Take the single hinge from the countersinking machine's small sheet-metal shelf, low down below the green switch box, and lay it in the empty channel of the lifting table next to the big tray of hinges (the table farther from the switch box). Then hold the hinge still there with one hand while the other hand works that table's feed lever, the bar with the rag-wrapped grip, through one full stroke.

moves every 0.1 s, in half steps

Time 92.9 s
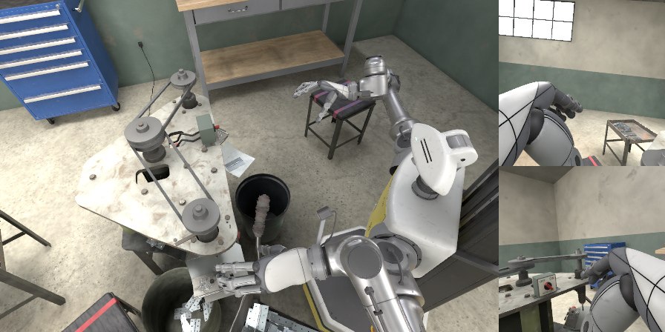C551 R549667445427561469437457564104t509490633i525612635m507613635r489613631e644690507 L495651302431562538569539560104t509510633i525388635m507387635r489387631e575654219

R502498499 L502498499
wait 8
Li499500500m500502500
Li497500500m499521498r499511501
Li494500500m498547484r499545493
Li493500500m500557458r500562468
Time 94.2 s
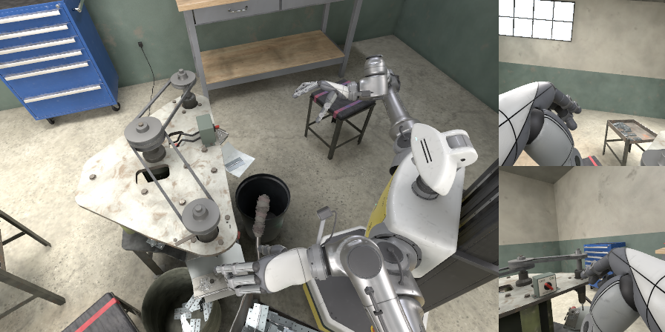C551 R549667445427561469437457564104t509490633i525612635m507613635r489613631e644690507 L495651302431562538569539560093t509510633i521388635m505414631r488407632e575654219

Lm502539455r501551444
Lm502515470r502522452
Lm501503488
Lm500501494r500499492
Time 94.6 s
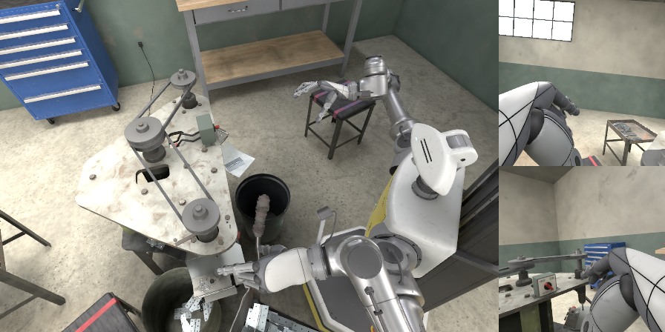C551 R549667445427561469437457564104t509490633i525612635m507613635r489613631e644690507 L495651302431562538569539560073t509510633i517389635m507453585r489457574e575654219

Lm500500495
L502500503
L500504513505504496500
L497512532514512492500
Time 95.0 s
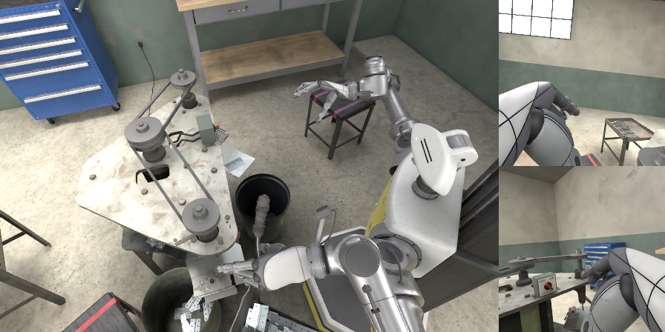C551 R549667445427561469437457564104t509490633i525612635m507613635r489613631e644690507 L494652304433562541571537560073t509510633i517389635m507453580r489456571e574654219

L498520555522520486500
L500526578531528478500
L505528600539534469500e429504513
L514528621548538460500e412504518
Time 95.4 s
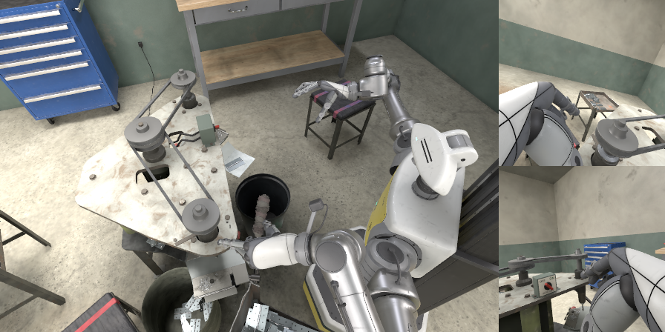C551 R549667445427561469437457564104t509490633i525612635m507613635r489613631e644690507 L495658323456559568587509549073t509510633i517389635m507453580r489456571e564654221

L524526638554540452500e401502526
R503500500 L539518647561540442500e397502537
L551508653564538429500
L558496655563534418500
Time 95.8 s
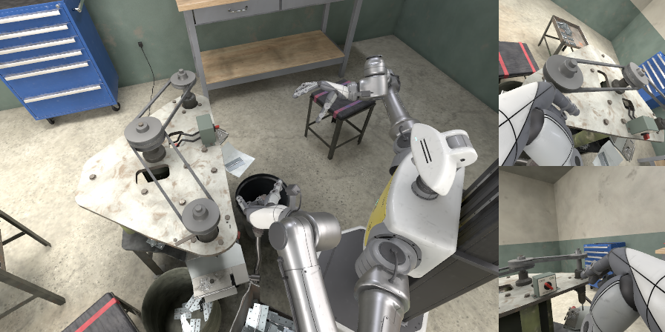C551 R549667445427561469437457564104t509490633i525612635m507613635r489613631e645690507 L505661356499533595587453517073t509510633i517389635m507453580r489456571e542654228

L560486654561528406500e385490577
L557480651555522396500e389486589
L549476647548514389500e396482601
L533482647538504384500e402480615
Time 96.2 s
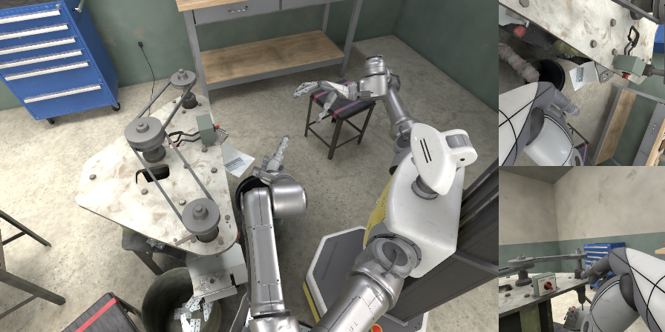C551 R549667445427561469437457564104t509490633i525612635m507613635r489613631e645690507 L517655388519487597530406481073t509510633i517389635m507453580r489456571e518651247

L518494646527494382500e412478627
L504510644517484385500e424478636
L490532643508476390500e439476639
L480556637501466395500
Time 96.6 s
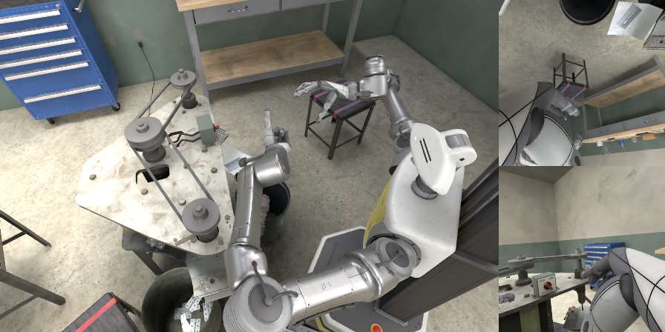C551 R549667445427561469437457564104t509490633i525612635m507613635r489613631e645690507 L515658418487473595456415470073t509510633i517389635m507453580r489456571e503645274

L470578627493458404500
L465594611490454416500
L459606593487450429500
L458610573487448441500
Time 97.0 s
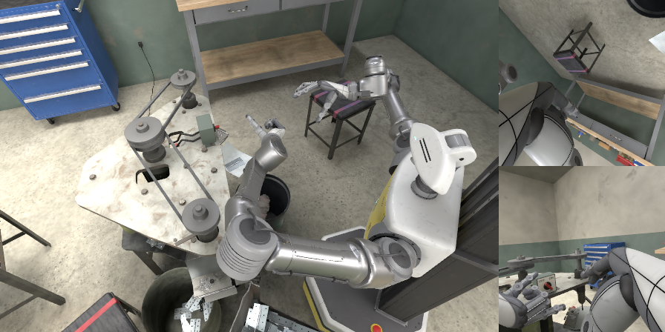C551 R549667445427561469437457564104t509490633i525612635m507613635r489613631e645690507 L507676439451496587429444457073t509510633i517389635m507453580r489456571e498640303

L459604555487448454500
L458596538489450463500e518482600
L459584522492454473500e521484588
L461568512494460482500e521486575
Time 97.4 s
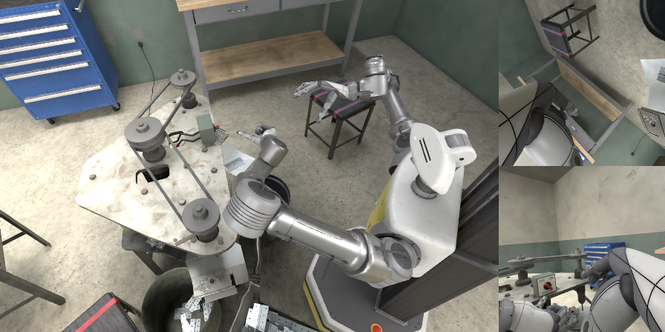C551 R550667446427561469437457564104t509490633i525612635m507613635r489613631e645690507 L496700447424520562435460435073t509510633i517389635m507453580r489456571e501637324

L468552505495468487500e520490561
L477536500497474492500e516494546
L485522497499482496500e511496530
L493510498499492498500
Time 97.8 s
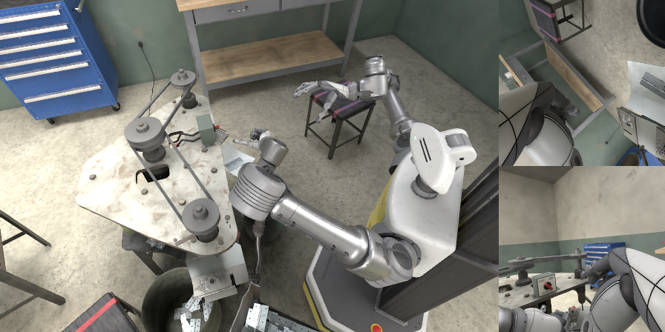C551 R550667445427561469437457564104t509490633i525612635m507613635r489613631e645690507 L491707448417526550444462426073t509510633i517389635m507453580r489456571e504635333

hold
hold
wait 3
L502496496
hold
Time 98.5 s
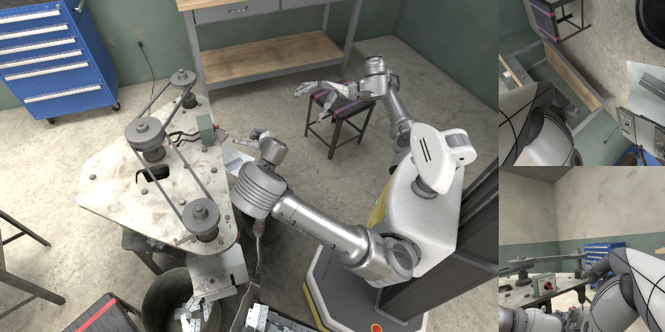C551 R550667445427561469437457564104t509490633i525612635m507613635r489613631e645690507 L491707448417526549445462426073t509510633i517389635m507453580r489456571e505634334

hold
hold
L496506518507494499500t501495501i500504501
L491516540515486496500t501491501i499507501
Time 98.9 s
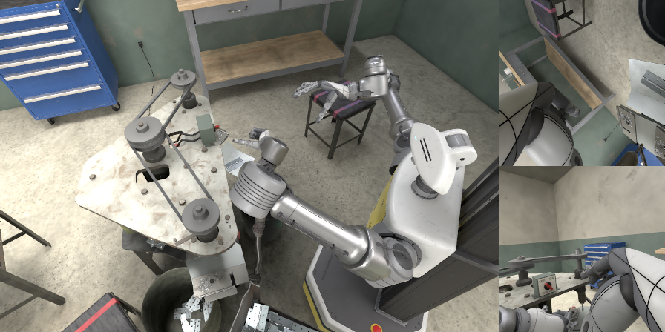C551 R550667445427561469437457564104t509490633i525612635m507613635r489613631e645690507 L490708450415525547447465423067t509507634i517394636m507453580r489456571e504635335

L488528555520482497500t502489500i500509500
L486532560523478497500t502490500i500505499
L488538560525474496500t502491498i500504498
L490542556528472496500t502490495i500505498
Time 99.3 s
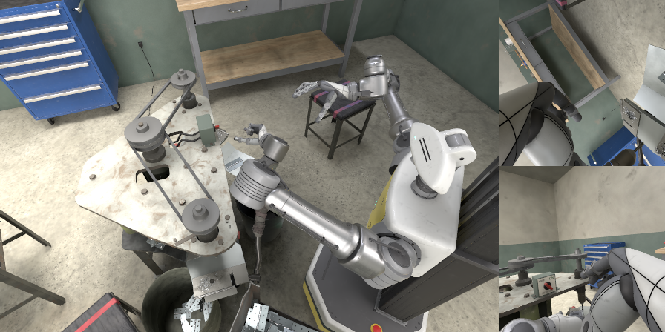C551 R549667445427561469437457564104t509490633i525612635m507613635r489613631e645690507 L487715462409522536460480411049t512493633i516403635m507453580r489456571e502649349

L493544549525472496500t502492494i500507496e511580575
L495546542523470494500t501495495i500506496e518576572
L497544535521468494500t501497497i500505495e523574568
L497544528519468492500t500499499i500502499e524572560
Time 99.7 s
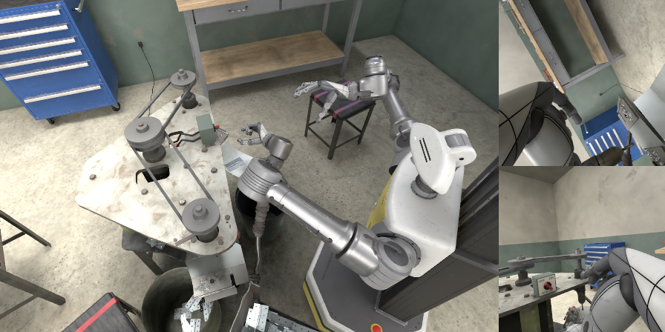C551 R550667446427561469437457564104t509490633i525612635m507613635r489613631e644690507 L485725471404522518481496402037t513485627i517412630m507453580r489456571e506665363

L497542522517466492500t500494499i500506500m500500499r500500499e529566556
L499540518515466490500t500500499i500501499m499500500r501500500
L501538517511466489500t500499501i500502500m499500500
L500536513510464487500t500493500i501507499m500500498r500500498
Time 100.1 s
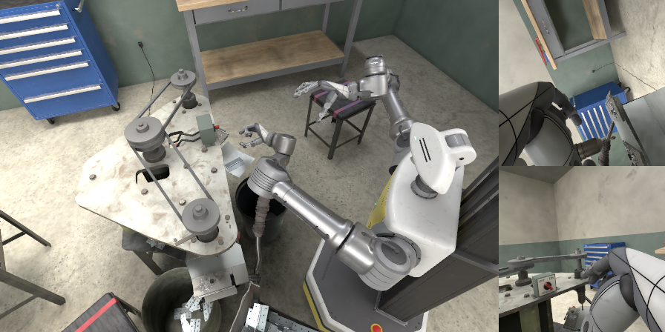C551 R550667445427561469437457564104t509490633i525612635m507613635r489613631e644690507 L485734474404529496506506400033t514483627i517415630m506453580r490456571e512677374

L499532511507464487500t501485498i502515497m501500496r500500497
L499528508506466485500t500487498i501512497r500500497
L497526505505466483500t499509500i499490499m500500503r500500503
L494528499505466483500t499508498i499495496
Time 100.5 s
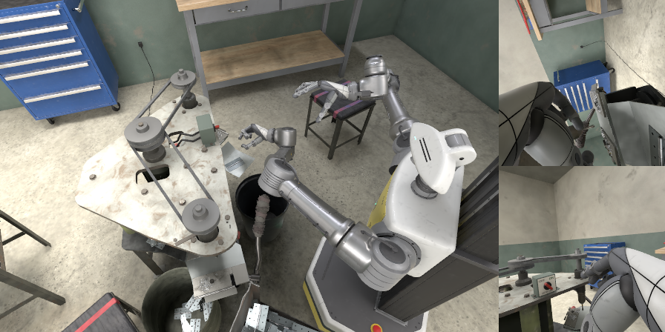C551 R550667445427561469437457564104t509490633i525612635m507613635r489613631e644690507 L484740475411538477528508404019t515474626i518424628m507453577r490456569e520688382

L492530493505468481500t499506497i499495496
L489534486506472478500t499503499i499497499e521550511
L486536475506476478500t499505502i499493503
L484540470505480481500t499505503
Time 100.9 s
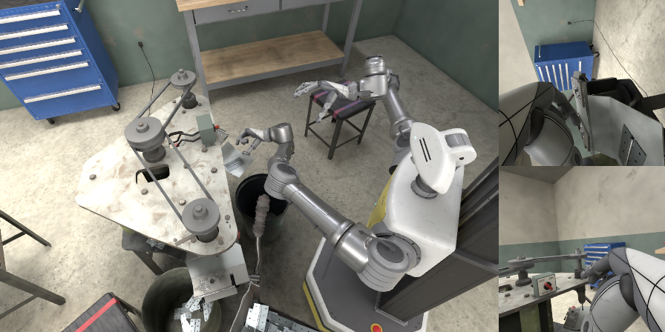C551 R550667445427561469437457564104t509490633i525612635m507613635r489613631e644690507 L482749472425552460549505413032t514482624i516416626m507453581r489456572e524697385

L484534470506484485500
L485528474506488488500
L491516482502492493500
hold
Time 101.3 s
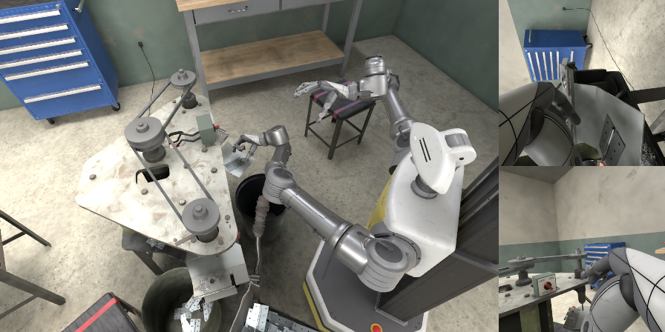C551 R549667445427561469437457564104t509490633i525612635m507613635r489613631e644690507 L479755467434560455558503418036t513485626i516414627m507453581r489456572e522700383

hold
hold
L493508491501502502500
L482520484500502503500
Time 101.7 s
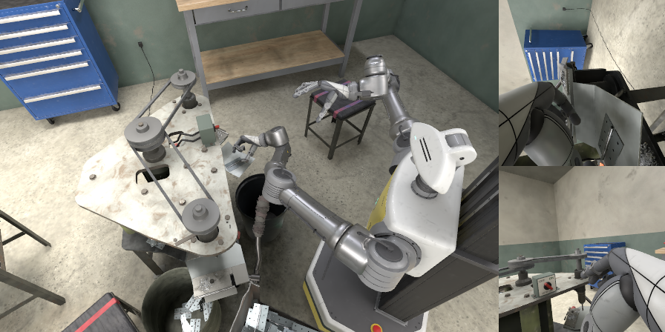C551 R550667445427561469437457564104t509490633i525612635m507613635r489613631e644690507 L479757466433560456557503418036t513485626i516414627m507453581r489456572e522701383

L478526482498502504500
L483524485
L490520490498500501500
L494518492
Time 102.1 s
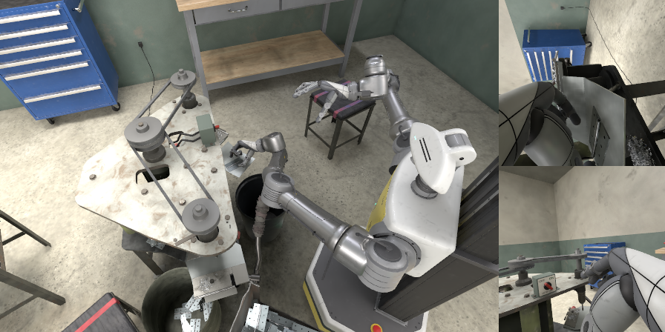C551 R550667445427561469437457564104t509490633i525612635m507613635r489613631e644690507 L475761464432558455557503418036t513485626i516414627m507453581r489456572e520704381

L495516494
L496512495501500502500
L498510497
L500510497
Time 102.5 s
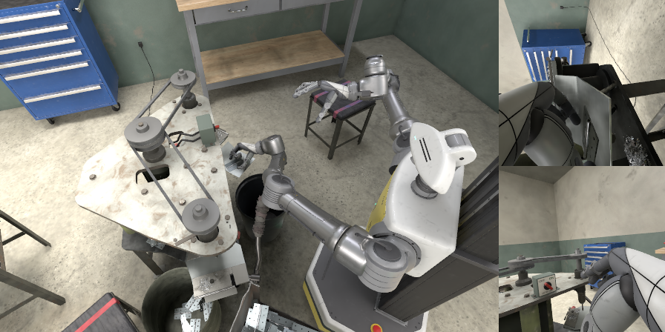C551 R550667445427561469437457564104t509490633i525612635m507613635r489613631e644690507 L474765463432557455557503418036t513485626i516414627m507453581r489456572e521706381

hold
L502504496
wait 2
Lt500498498i500502498
Lt501495496i500505496
hold
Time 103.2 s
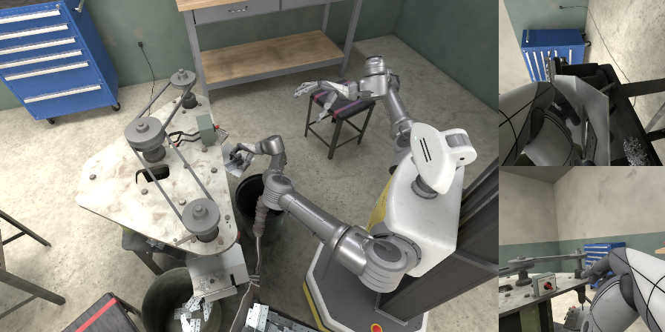C551 R550667445427561469437457564104t509490633i525612635m507613635r489613631e644690507 L474765463432557455557503418035t514485625i516415626m507453581r489456572e521707381

Li501504499
Li501505500
L500500497t501497500i501505500
Lt501496500i501505500
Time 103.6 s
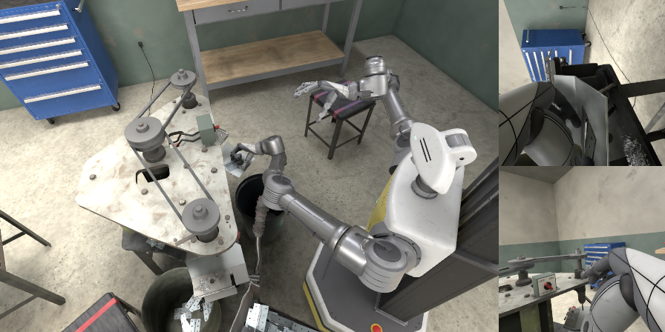C551 R550667445427561469437457564104t509490633i525612635m507613635r489613631e644690507 L474765463432557455557503418028t514482622i517422624m507453581r489456572e521707381

L500500497500500500500t501495500i501505500
Lt500500501i500501500
Lt500495499i500506498m500500499r500500499
Lt501490498i502511496m500500496r500500497
Lt501485497i503514495
Lt501485497m500500497r500500497
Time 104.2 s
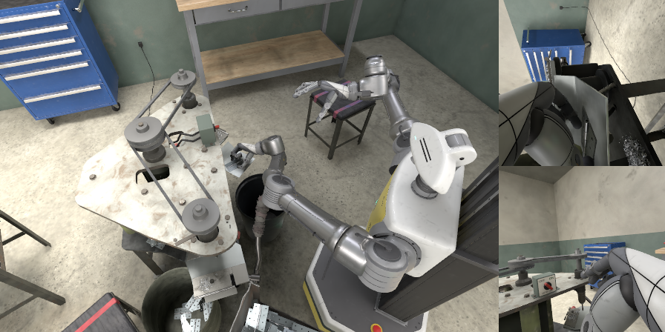C551 R550667445427561469437457564104t509490633i525612635m507613635r489613631e644690507 L474765463431557455557503418026t515481622i517423624m507453577r489456569e521707381

Lt501485497i502515495m500500497r500500497
Lt501485497m500500497r500500497
Lt501485497m500500497r500500497
Lt501485497m500500497r500500497
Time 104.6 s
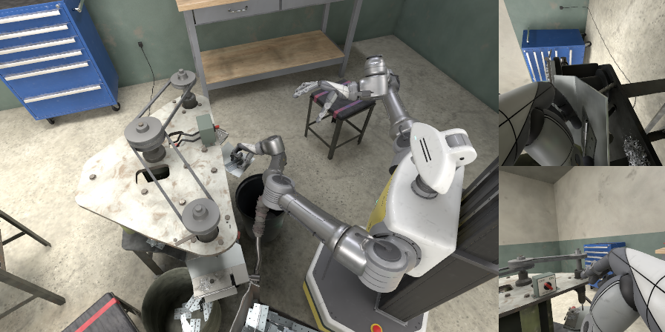C551 R550667445427561469437457564104t509490633i525612635m507613635r489613631e644690507 L474765463431557455557503418026t515481622i517424624m507453574r489456566e521707381

R500496497 Lt501485497m500500497r500499497
R500490497e500496500 L500494497t501485497m500500497r500499497e504490505
R500478497e500484500 L500480497t501485497m500500497e504478505
R500462497e500470500 L500460497t501485497m500499498r500499498e502468503
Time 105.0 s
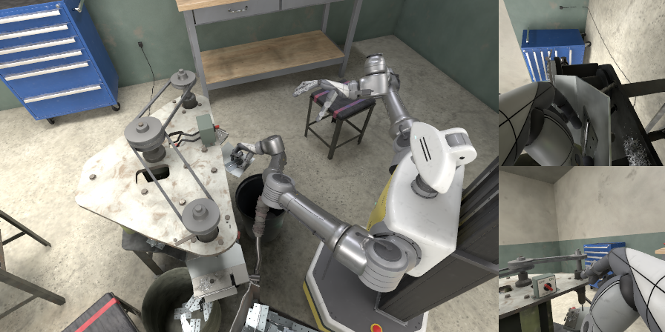C551 R549665446427561469437457564104t509490633i525612635m507613635r489613631e644688507 L474764463432557455557503418026t515481622i517424624m507453569r489455562e521704381

R502448496e497460500 L502446496t501487497i502513495m500499498e501460502
R502446496e498456501 L502444496t501488498i502512496m500499499r499499499e501456502
R502452496e500460500 L500450497t501487498e505458503
R500456497e502460499 L502454499t501486497i502514495e505458503
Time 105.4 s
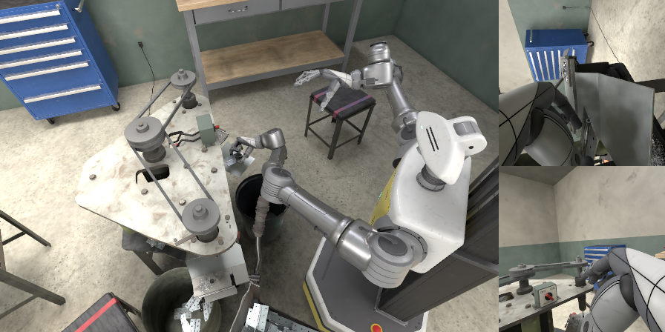C551 R550655445427561469437457564104t509490633i525612635m507613635r489613631e644678507 L474753463432557455557503418027t514481623i517424624m507452568r489454560e520695380

R500460497e503464500 L502458499t501485497e507462505
R500458497e500464500 L500456497t501485496i503515494e505464503
R500454497e500462500 L500454497t501485496e505462503
R502452496e500460500 L500452497t501485497e505460503
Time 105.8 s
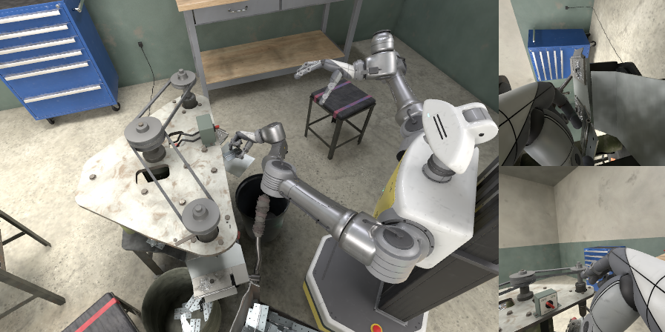C551 R549646446427561469437457564104t509490633i525612635m507613635r489613631e644669507 L474744463432557455557503418027t515481622i518423624m507452568r488454560e520686380

R502454496e502460499 L502454499t501485497e505460503
R502460496e502466499 L500458497t501485497e505464503
R500468497e503472500 L500468497t501485497e508470504
R499482496e504486499 L500480497t501485497e508482504
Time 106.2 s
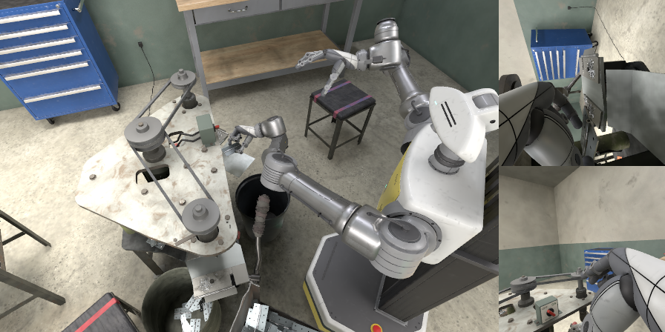C551 R550638446427561469437457564104t509490633i525612635m507613635r489613631e644661507 L474737463432557455557503418027t514481623i518424624m507452568r488454560e521677381

Lt501485497e508496504
R500498497 Lt501484497
Lt501484497
Lt501484497
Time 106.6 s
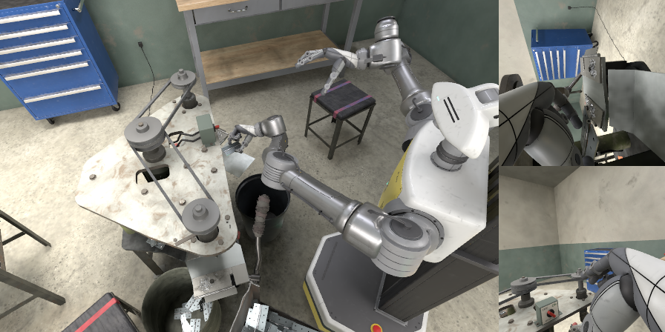C551 R549637446427561469437457564104t509490633i525612635m507613635r489613631e645660507 L474736463432557455557503418027t514481623i518424624m507452568r488454560e521676381

L502496496t501484496
Rt501503501i500496501m500496500r500496500 L505494491501504504500t501484496
Rt501507501i500493501m500493500r500493500 L512490483501508507500t501484496i502515495
Rt502510500i500491500m500490500r500490500 L517488474501514512500t501485496
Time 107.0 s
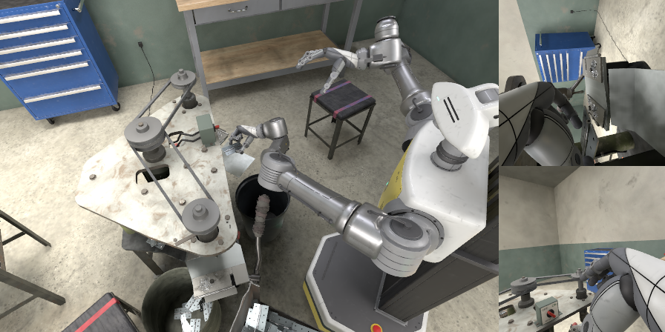C551 R549637446427561469437457564098t509494634i525607636m506609635r489609631e645660507 L475735462429556457554505416027t514481623i518424624m507452568r488454560e519675379

Rt501504500i500497500m500495500r500495500 L523486467503518513500t501485496
Rt500502499i500498499m500495500r500496500 L526484462502520516500t501485496
Rt500501500i500500499m500499500 L529480459501524517500t501485496e460474462
Rt500510501i500495501m500498500 L531478455499528518500t501485496e461468460
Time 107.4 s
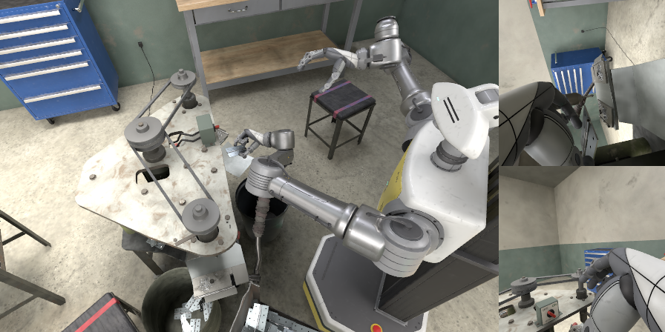C551 R549637445427561469437457564086t510500634i525602635m506602635r489602631e645660507 L480732456417548470539511409027t515481622i517423624m507452568r488454560e509671370

Rt500502500i500498500 L530472451498530517500t501485497e460462455
Ri500499500 L527468443495532514500t501485497
L522460437492536509500t501485497
R488502494502496496500 L516454429488536501500t501485497
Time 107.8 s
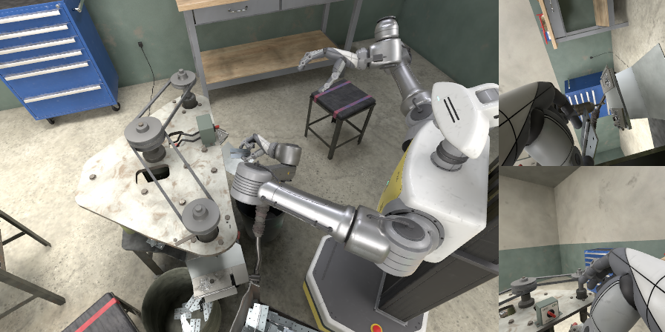C551 R549637445427561469436457564083t511502634i525600635m506601635r489602631e645660507 L486724444408538494511511401027t515481623i517423624m507452568r488454560e500662358

R467508490501490489500 L514450423486534495500t501485497i502515494e454418412
R445520485499484483500 L511456420481530489500t501485496e463418407
R429532477501480479500 L508464423478528484500t501485496e472420405
R424546465503478478500 L503480419477522480500t501485496e478432403
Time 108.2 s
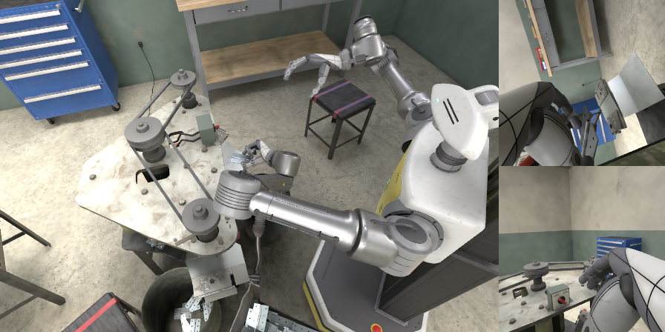C551 R537643442441570461424466555083t511502634i525601635m506601635r489602631e633662507 L488716428411546508489497401027t515481622i517423624m507452568r488454560e492645339

R425552452504478476500 L496490414479518476500t501485497e483440397
R432564442506480478500 L490508409482510474500t501485497e487462399
R439568436506482482500 L477516406489502476500t501485497e489482395
R449570431506486485500 L469524405498494481500t501485496e492504402
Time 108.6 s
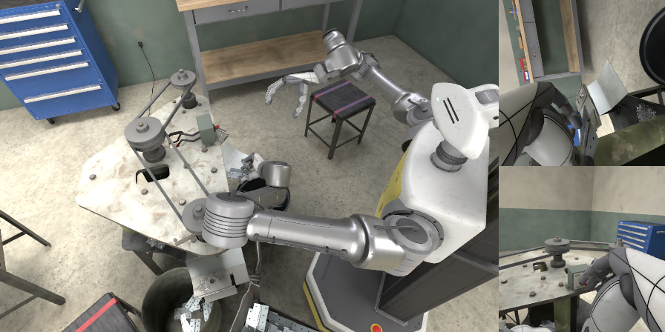C551 R524657430458580456412477542083t511502634i525601635m506601635r489602631e613666503 L486719410421560508482490402027t515481623i517423624m507452568r488454560e488637318

R455572429507488487500 L464528406504488489500t501485496
R462572426507488487500 L466530407508484494500t501485496
R469574425509488488500 L468534408508480497500t501485497e500540419
R474576424510488490500 L476538407508478497500t501485497e503536426
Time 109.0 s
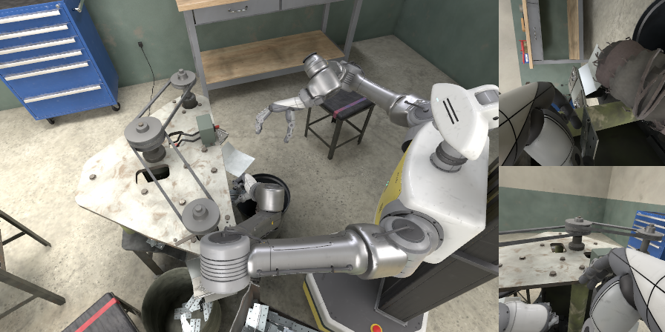C551 R516674414470586458407483532083t511502634i525601635m506601635r489602631e597671497 L479726390423564502494496400027t515481623i517423624m507452568r488454560e488643298

R478576426510490490500 L483538410508478497500t501485497e507536431
R479578428508490491500 L488540410506478498500t501485496e509538437
R482580428508490491500 L494540408506478498500t501485496e513538439
R484582431508488491500 L501540410505478496500t501485496e513530439
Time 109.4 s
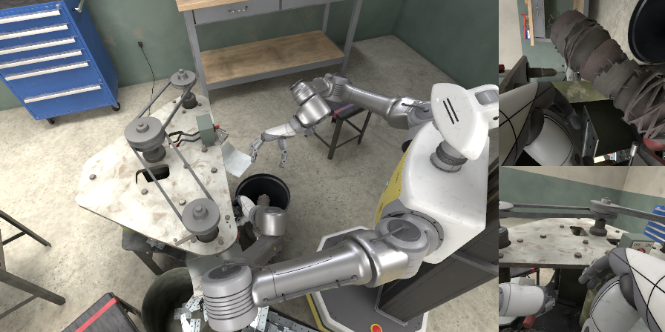C551 R512689401478590461404488525083t511502634i525601635m506601635r489602631e584677488 L476734373425566494508500400027t515481622i517423624m507452568r488454560e490650283

R485584433508490491500 L506538414505478496500t501485497e514528443
R486588437508490491500 L508534420502480496500t501485497e517528451
R487588441508490491500 L512530427502482496500t501485497e515520455
R489584450508490491500 L515526438502484496500t501485496e515522458
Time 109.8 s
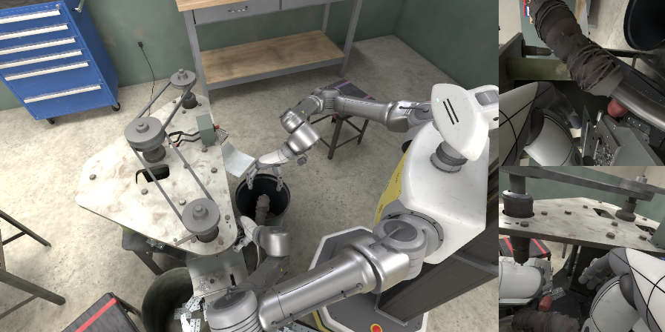C551 R509710386489593466401494516083t511502634i525601635m506601635r489602631e575686478 L478743353429569485524503403027t515481623i517423624m507452568r488454560e494656271

R489578460507492492500 L514522446502486496500t501485496e518526458
R492566471505494493500 L513518455500490497500t501485496e517524464
R496554478504494492500 L512514463500492497500t501485497
R499534488503496495500 L507506477499494498500t501485497
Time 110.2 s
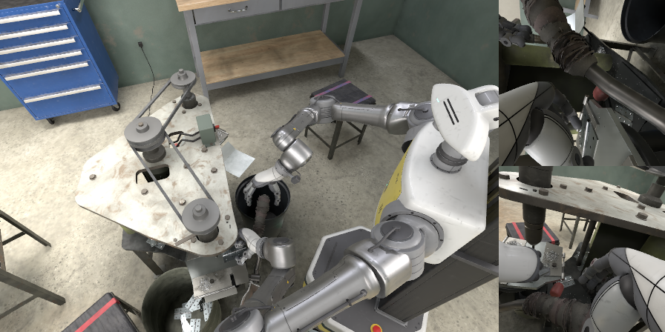C551 R507724380497595470401500511083t511502634i525601635m506601635r489602631e572692471 L480747344432571480531503405027t515481623i517423624m507452568r488454560e497660263

L505502491t501485497
Lt501485496
Lt501485496
Lt501485496
R502498499 Lt501485497
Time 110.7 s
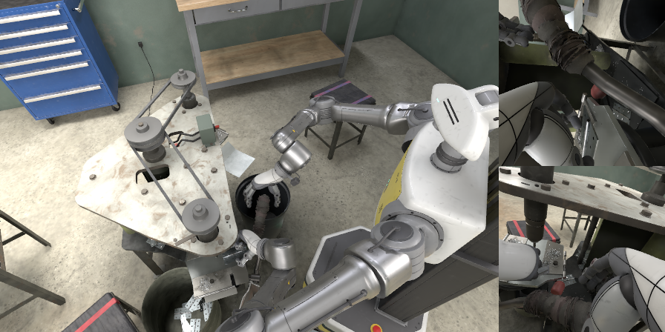C551 R507724380497595470401500511083t511502634i525601635m506601635r489602631e572692470 L481747344432571480531503405027t515481622i517423624m507452568r488454560e498660263

Lt501485497
L502498503t501485497
Lt501485496
L502496503t501485496
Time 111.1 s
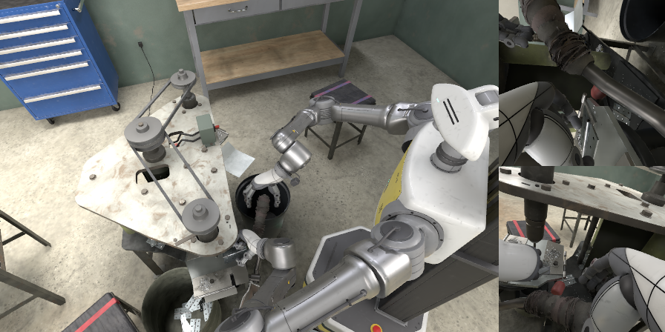C551 R507725380497595470401500511083t511502634i525601635m506601635r489602631e571692470 L481747344432571480531503405027t515481622i517423624m507452568r488454560e497660263

Lt501485496
Lt501485497
L500500500t501485497
L493508498500502500500t501485497
L488514494500504503500t501485496
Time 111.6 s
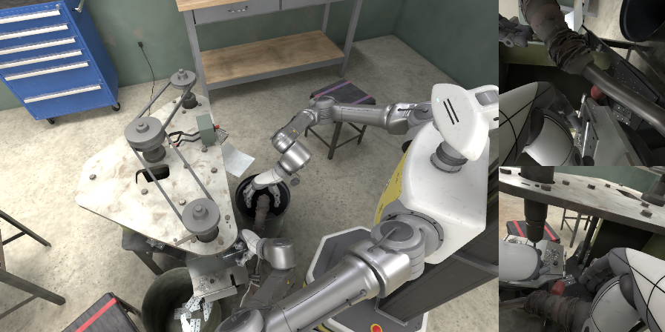C551 R507724380497595470401500511083t511502634i525601635m506601635r489602631e571692470 L480748344432571480531503405027t515481623i517423624m507452568r488454560e498661263

L484518492500504503500t501485496
L482518494500504503500t501485496
L483514495t501485497
L486508495t501485497
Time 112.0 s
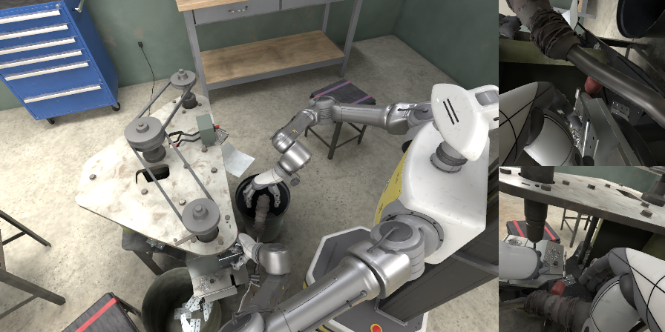C551 R507725380497595470401500511083t511502634i525601635m506601635r489602631e571692470 L476752343430569482528503404027t515481622i517423624m507452568r488454560e498662262

L489506496t501485497
L493506498t501485496
L497508500500500503500t501485496
L500506500t501485496
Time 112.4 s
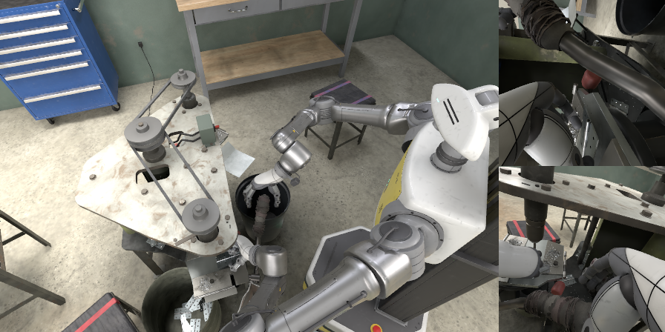C551 R507724380497595470401500511083t511502634i525601635m506601635r489602631e571692470 L474754342430569481528503404027t515481623i517423624m507452568r488454560e498663262

L501504502t501485497
Lt501485497
Lt501485497
Lt501485496
Lt500489498i502511496
L503496500t500497499i500503499
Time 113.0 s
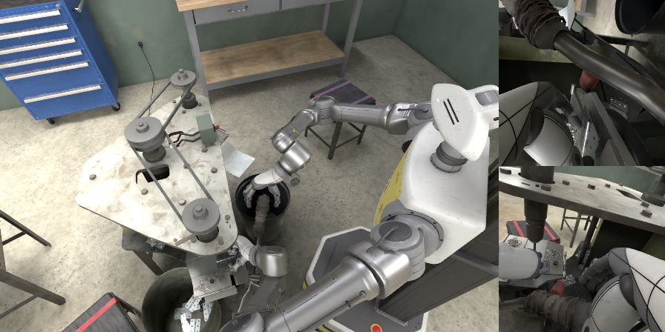C551 R507725380497595470401500511083t511502634i525601635m506601635r489602631e571692470 L474755342430569481528503404027t515481622i517423624m507452568r488454560e498664262

L503494500t500501500i500499500
hold
L503494500t499503501i499496500m500501502r500501502
L502494499t499503502i499493500m500501506r500501506
